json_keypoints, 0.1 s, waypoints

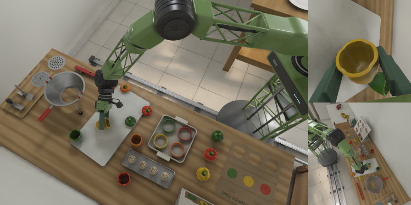R 1064 1 56, 28 73 -63, 23 59 78, 56. Base. Camera 908 403 1055, -11 -43 -90, -97 24 1
{"arm": {"points": [1030.3, -86.6, 131.6, 1055.2, -21.8, 26.6, 1072.4, 22.9, 85.9]}, "base": [0.0, 0.0, 0.000]}

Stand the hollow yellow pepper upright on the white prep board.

{"arm": {"points": [1024.1, -87.8, 127.7, 1048.8, -16.3, 27.6, 1079.3, 16.9, 85.9]}, "base": [0.1, 0.0, 0.000]}
